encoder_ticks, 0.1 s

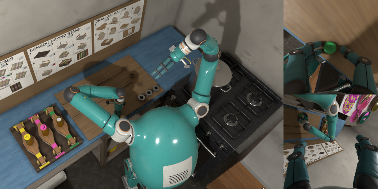R joints 168 53 -50 80 -37 92 154, 182 37 636, 0 67 -75, -64 58 51, 126, tips 0 -75 146, 12 74 147, -12 74 147. L joints 118 69 -99 140 -94 69 69, 329 150 30, -1 0 -100, 89 -46 -1, 48, tips 0 33 145, 12 -32 147, -12 -32 147. Torso joints 401. Base. Camera -459 524 1600, 46 -31 -83, -37 -92 13
3962,2652,1475,2960,1632,3098,3802,126,0,-75,146,12,74,147,-12,74,147,3389,2828,919,3646,981,2828,2828,48,0,33,145,12,-32,147,-12,-32,147,401,0,0,2048

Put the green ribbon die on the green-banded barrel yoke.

3962,2652,1475,2960,1632,3098,3802,126,0,-75,146,12,74,147,-12,74,147,3383,2825,917,3645,971,2826,2832,48,0,33,145,12,-32,147,-12,-32,147,401,0,0,2048
